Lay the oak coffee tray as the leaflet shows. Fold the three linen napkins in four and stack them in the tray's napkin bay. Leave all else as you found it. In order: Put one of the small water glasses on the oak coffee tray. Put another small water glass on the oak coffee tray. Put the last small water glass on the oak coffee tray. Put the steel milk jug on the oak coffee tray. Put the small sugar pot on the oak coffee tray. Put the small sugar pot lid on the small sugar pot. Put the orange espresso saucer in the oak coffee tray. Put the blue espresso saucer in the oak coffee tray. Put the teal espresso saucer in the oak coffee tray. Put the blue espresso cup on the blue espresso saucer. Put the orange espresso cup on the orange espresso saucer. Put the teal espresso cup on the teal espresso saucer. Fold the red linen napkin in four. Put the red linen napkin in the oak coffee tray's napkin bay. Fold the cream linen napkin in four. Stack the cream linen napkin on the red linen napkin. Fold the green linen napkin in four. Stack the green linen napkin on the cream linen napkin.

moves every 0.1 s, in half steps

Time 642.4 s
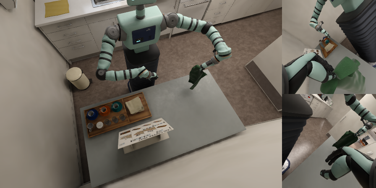C567 R520746388500600500595500531025t513520604i518557605m503558605e426695371 L621726396499600501594500534000t513471605i518459605m504460605e629688471

L508498467498504500500
L506498479498502498500
L502498490
hold
L496496501
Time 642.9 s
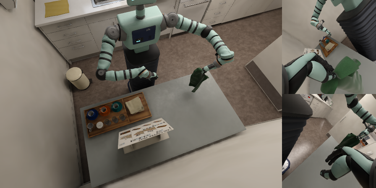C567 R520746388500600500595500531025t513520604i518557605m503558605e426695371 L623727390499600501595500532000t513471605i518459605m504460605e627689464

hold
hold
hold
hold
hold
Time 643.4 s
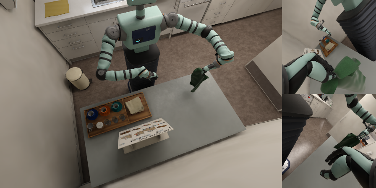C567 R520746388500600500595500531025t513520604i518557605m503558605e426695371 L622727390500600500595500532000t513471605i518459605m504460605e627689464

hold
hold
hold
hold
hold
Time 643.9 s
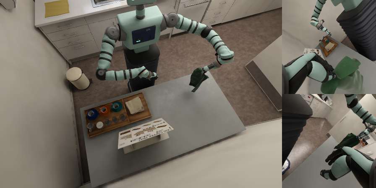C567 R520746388500600500595500531025t513520604i518557605m503558605e426695371 L622727390500600500595500532000t513471605i518459605m504460605e627689464

hold
hold
hold
hold
hold
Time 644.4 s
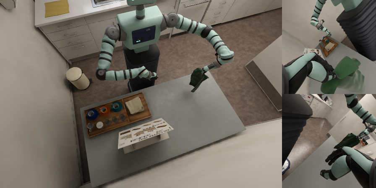C567 R520746388500600500595500531025t513520604i518557605m503558605e426695371 L622727390500600500595500532000t513471605i518459605m504460605e627689464

hold
hold
hold
hold
hold
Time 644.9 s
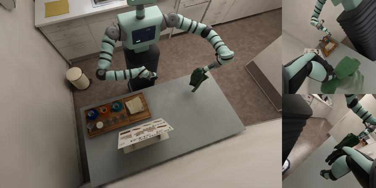C567 R520746388500600500595500531025t513520604i518557605m503558605e426695371 L622727390500600500595500532000t513471605i518459605m504460605e627689464

hold
L484496497
L471496490
L456496486
L445494481
